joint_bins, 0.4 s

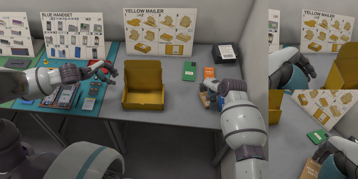R joints 43 55 -24 90 69 -56 -17, 724 -446 32, 1 1 -100, 88 47 1, 94, tips 21 -1 153, 30 114 154, 6 113 154. L joints 63 50 -62 121 28 -52 96, 664 47 133, 11 -63 -77, -98 -18 0, 36, tips 22 -30 153, 30 -86 155, 6 -86 155. Torso joints 497. Base. Camera 22 -358 986, 55 25 -79, 29 -95 -10

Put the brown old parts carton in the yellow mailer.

134 134 131 136 131 118 135 162 128 143 129 128 118 129 128 122 128 128 128 128 128 128 128 128 77 128 128 128 128 128 128 128 128 128 128 128 128 128
